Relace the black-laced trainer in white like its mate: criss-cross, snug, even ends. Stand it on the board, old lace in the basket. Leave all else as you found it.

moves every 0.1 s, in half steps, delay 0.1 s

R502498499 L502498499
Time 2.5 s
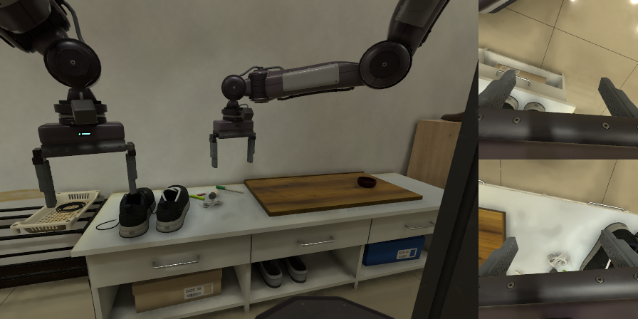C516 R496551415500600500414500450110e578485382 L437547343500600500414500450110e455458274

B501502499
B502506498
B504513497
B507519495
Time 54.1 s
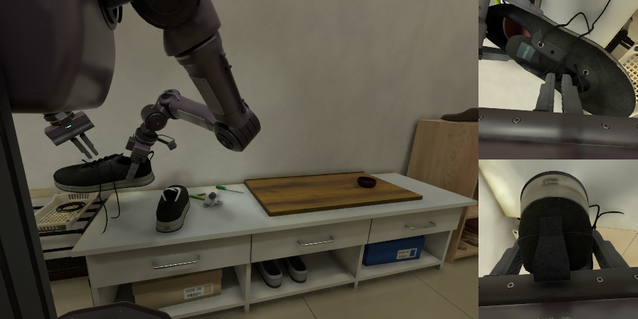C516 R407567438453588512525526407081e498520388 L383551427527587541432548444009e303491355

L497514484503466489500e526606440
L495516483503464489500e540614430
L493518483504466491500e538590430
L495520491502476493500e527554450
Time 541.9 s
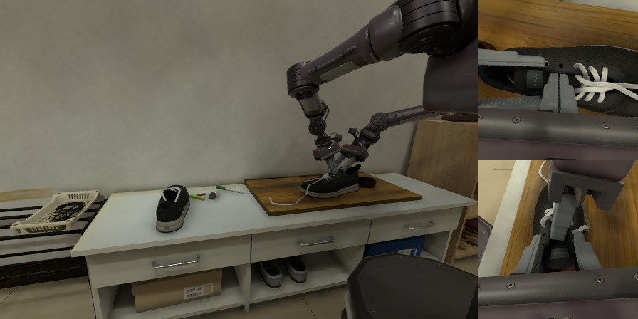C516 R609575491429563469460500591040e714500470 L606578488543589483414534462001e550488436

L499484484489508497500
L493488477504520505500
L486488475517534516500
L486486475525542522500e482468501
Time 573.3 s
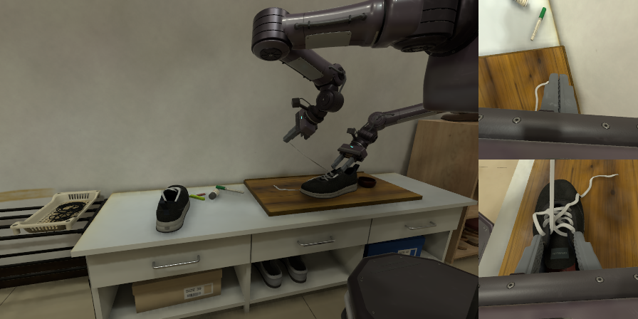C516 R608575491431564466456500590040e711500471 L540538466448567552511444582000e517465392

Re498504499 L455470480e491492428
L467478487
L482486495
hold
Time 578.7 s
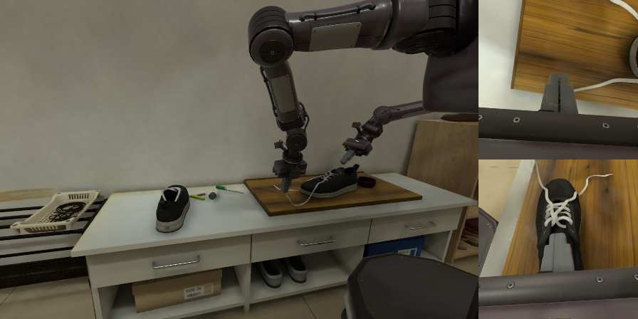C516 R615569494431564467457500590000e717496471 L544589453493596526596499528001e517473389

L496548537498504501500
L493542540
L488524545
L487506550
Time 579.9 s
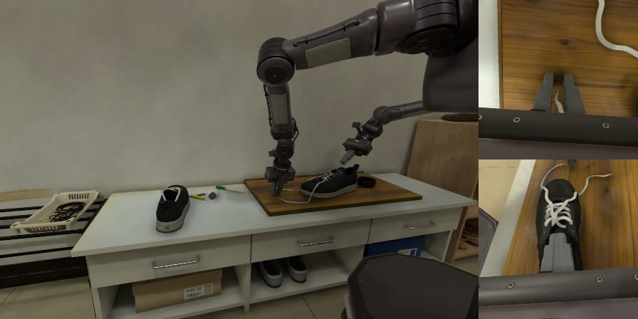C516 R615569494431564467457500590000e717496471 L539600473494597525597500525013e523480406

hold
L502472506504504501500
L503450516508512500503e491474490
L503456532516524499500
L505474546523536501500
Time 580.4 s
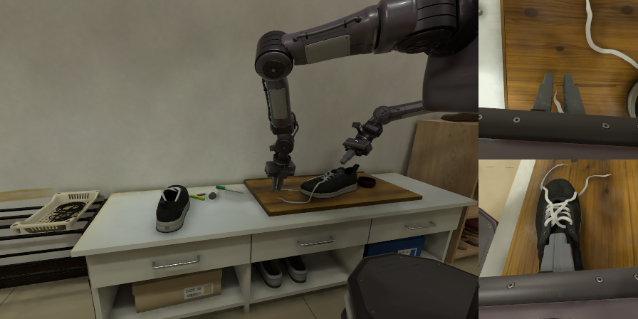C516 R615569494431564467457500590000e717496471 L540593477497595532599498515013e521476403

L504482551527540500500
L505482553529540500500
L506482550529542500500
L508482548527538500500
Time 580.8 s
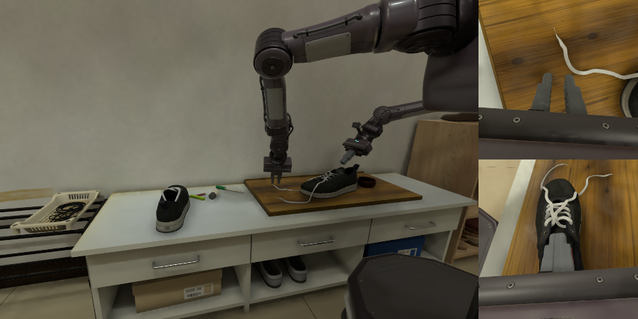C516 R614569494431564467457500590000e717496471 L541589489510586551599499483016e520476402

L507488529516522499500
hold
L502496499500502500500
hold
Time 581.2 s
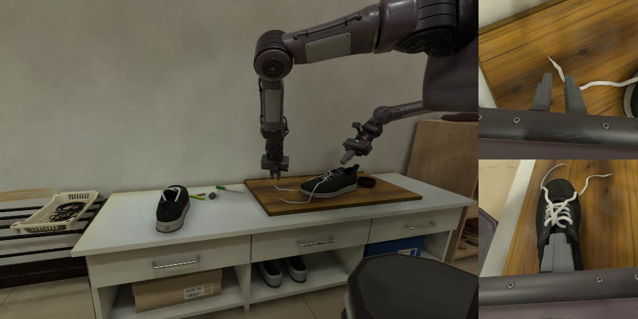C516 R614569494431564467457500590000e717496471 L542588493515582555596500473016e521477402

hold
L502508508506478500500
L503518518511458501500
L506520519511452501500
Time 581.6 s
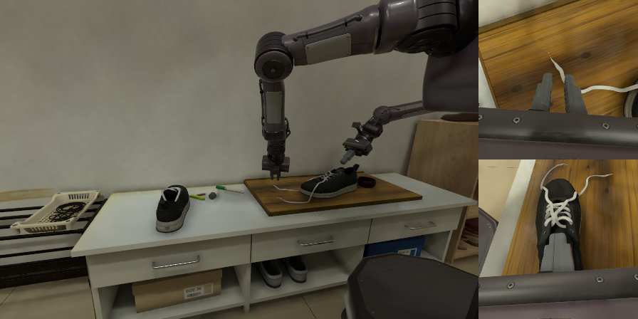C516 R615569494431564467457500590000e717496471 L542590495506580560599501488016e521480403

L504518520511450501500
L505520517511450503500e524536531
L503520516513452502500e527538534
L503520516513452502500
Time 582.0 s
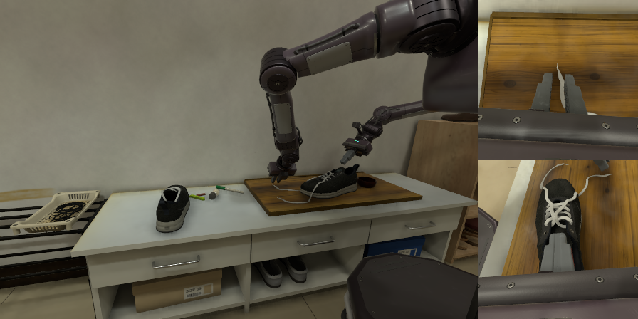C516 R615569494431564467457500590000e717496471 L542595499482574565597501526016e526487408

L502518514511456501500
L504518507506472500500
L501518502502488501497
L500510500501498502496
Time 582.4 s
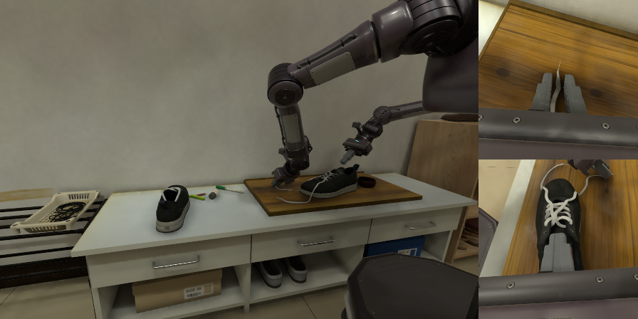C516 R615569494431564467457500590000e717496471 L543600501467571563588500547016e531494412

hold
L500502500
L500502500500500500497
hold
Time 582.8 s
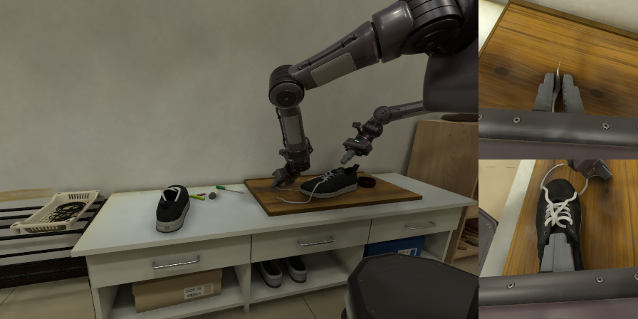C516 R615569494431564467457500590000e717496471 L543600501467570563588500547007e531495412

L500502500500500500497
hold
hold
hold
L501476498
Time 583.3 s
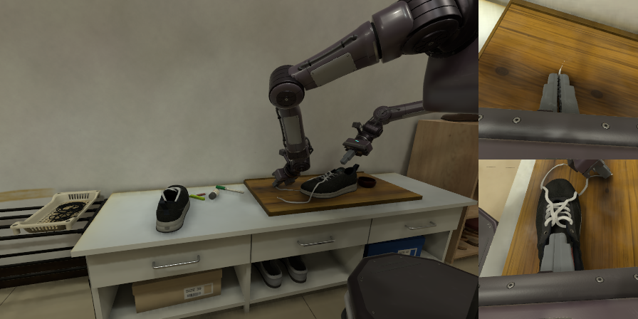C516 R615569494431564467457500590000e717496471 L543600501466570563588500547002e532495412

L499448498498502499500
L498426499496498495500
L496422495493494492500
L493414490489488484500
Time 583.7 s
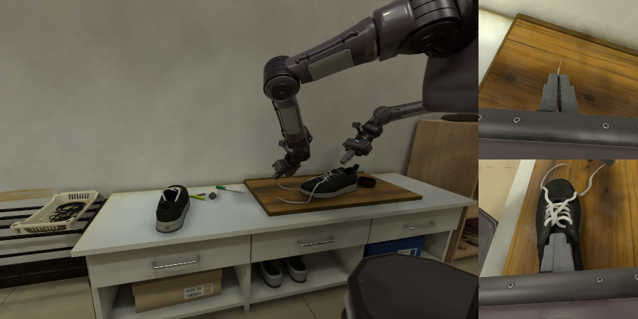C516 R615569494431564467457500590000e717496471 L542586501468573560587498549002e526488407

L490406486485482477500
L487402485484480475500e484460488
L487402483483480476500
L489400482482480474500
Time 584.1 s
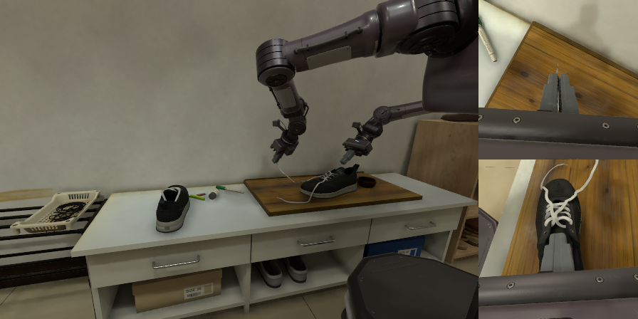C516 R615569494431564467457500590000e717497471 L540565498474584547578490561002e521479403

L491402482482480474500
L495410485482480474500
L504424491483480476500
L521458500486488481500
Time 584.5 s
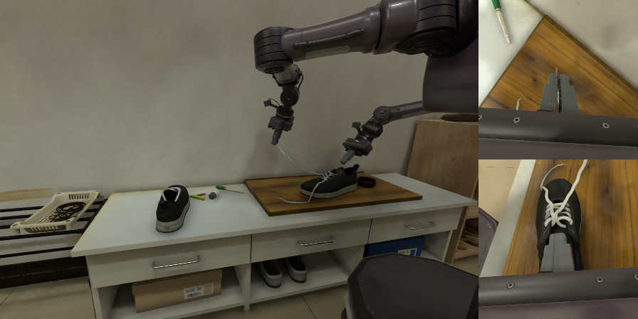C516 R615569494431564467457500590000e717497471 L538546495486593533566484574002e521473404

L540494509491498484500
L558530519494506487500
L569554523497508490500
L574566526500510492500
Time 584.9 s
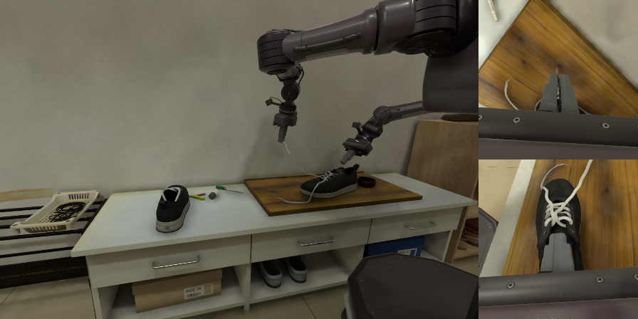C516 R615569494431564467457500590000e717497471 L550551499496596529566481573002e524475411

L576566526499510490500e532530545
L578556517499510490500e530526539
L578546504501510489500e525524528
L583532484501512489500
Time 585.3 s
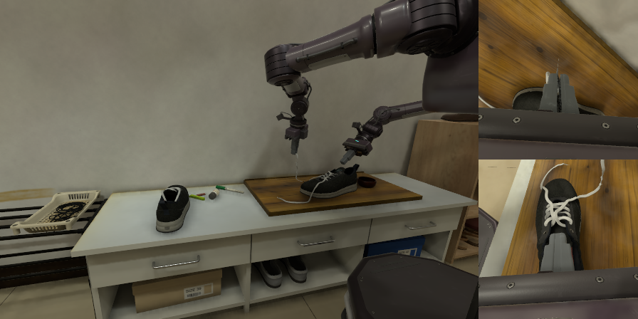C516 R615569494431564467457500590000e717496471 L567564503505596528569477568002e530481419

L587516464500514487500
L590506451498514486500
L588500445498512486500
L587496441499512488500
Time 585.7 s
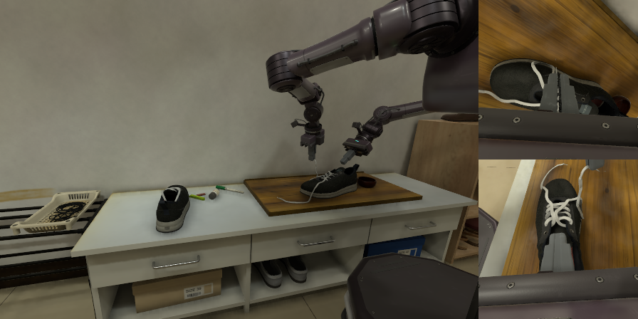C516 R615569494431564467457500590000e717496471 L586566493517595526573470561002e530485417

L584494438499512488500
L581492435499510490500
L573490437500508492500
L557500454500508492500
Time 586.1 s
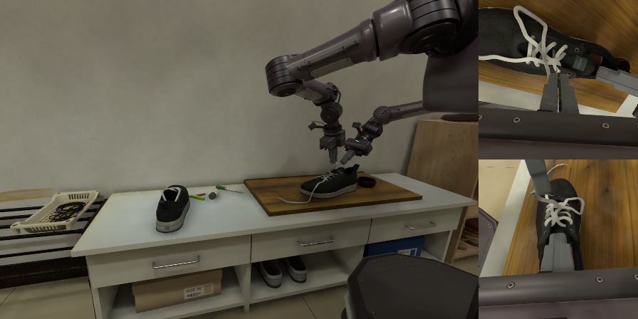C516 R615569494431564467457500590000e717496471 L604565479526594523575465555002e530488415

L539512478
L523524500499502498500
L509528516
L501518512
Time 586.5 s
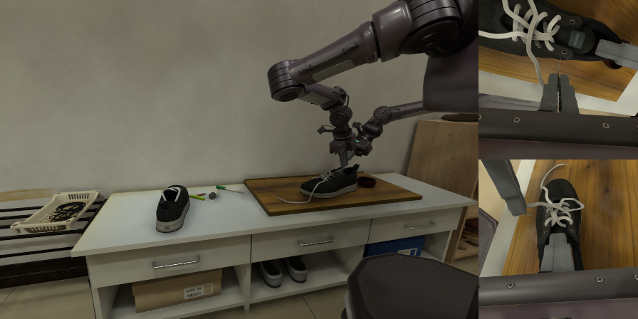C516 R615569494431564467457500590000e717496471 L610570478529593523576463554002e532491417

hold
hold
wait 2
L504500499493510492500
L506500500489518482500
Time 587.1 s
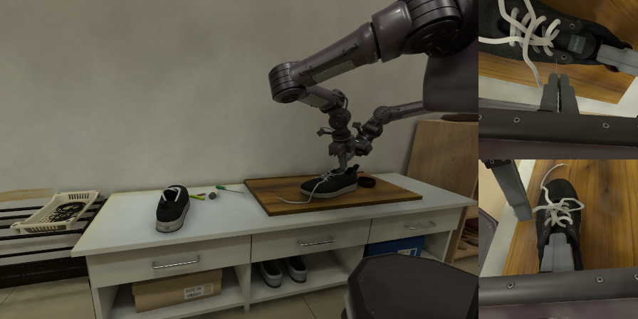C516 R615569494431564467457500590000e717496471 L610570478530593521576463553002e533491417

L507500502488520481500
L506500500486522481500
L506500500486522481500
L504500501489520482500
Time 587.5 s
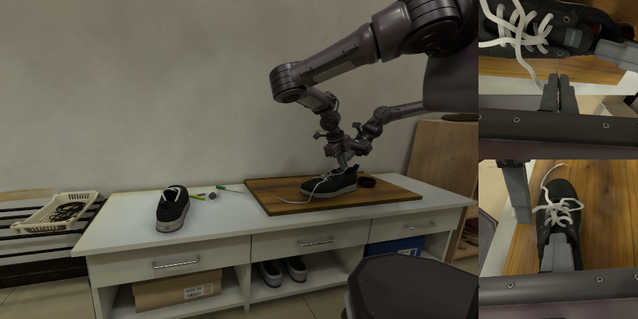C516 R615569494431564467457500590000e717496471 L611571479546589506578457545002e535492419

L502498501493512490500
hold
L502498499
hold
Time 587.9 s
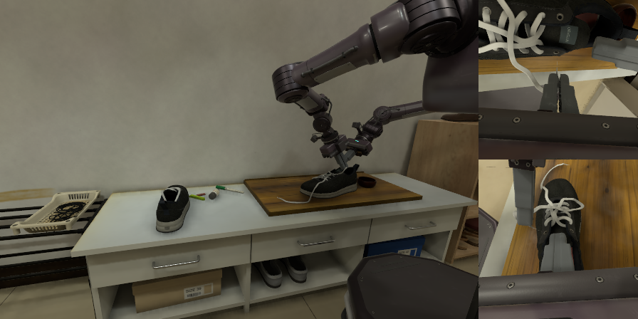C516 R615569494431564467457500590000e717496471 L612571479552586498579454541002e536492421

L500500500499500498500
L498498499496506493500
L496498499491512490500
L494500502488514489500
